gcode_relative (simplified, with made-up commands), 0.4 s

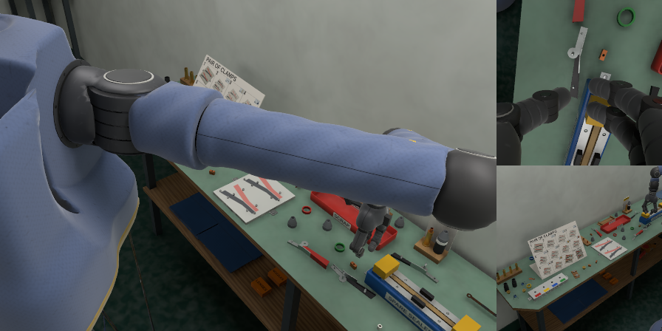R 356 -749 161, 0 0 -100, 86 -50 0, 18, tips 0 -21 176, 15 20 178, -15 20 178. Base. Camera -581 -576 1163, 77 14 -63, 20 -98 2

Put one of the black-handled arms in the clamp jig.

G91 G1 X5.4 Y8.7 Z-58.4 A-0.4 B0.1 C0.5 S18.7
